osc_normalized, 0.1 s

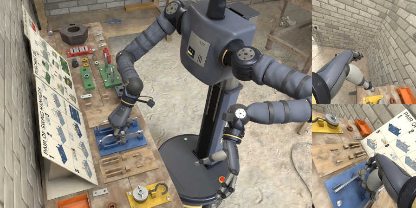R 519 43 61, 0 0 -100, 93 36 0, 6, tips 18 32 107, 18 61 109, 7 45 63, -10 43 56, -22 42 51. L 447 483 247, 78 -13 -61, -4 -99 15, 96, tips 15 12 123, 21 -106 124, 4 -106 125, -13 -107 122, -28 -104 102. Base. Camera 864 797 1025, -41 -60 -69, -84 54 3

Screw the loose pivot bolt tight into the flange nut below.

[0.000, 0.000, 0.000, 0.000, -0.001, 0.277, 0.78, 0.001, -0.008, -0.006, -0.001, 0.011, -0.005, 0.000, 0.000, 0.000, 0.000, 0.000, 0.000, 0.000, 0.000, 0.000, 0.000, 0.000, 0.000, 0.000, 0.000, 0.000, -1.00, 0.000, 0.000, 0.000, 0.000, 0.000, 0.000, 0.000, 0.000, 0.000, 0.000, 0.000, 0.000, 0.000, 0.000, 0.000, 0.000, 0.000, 0.000]
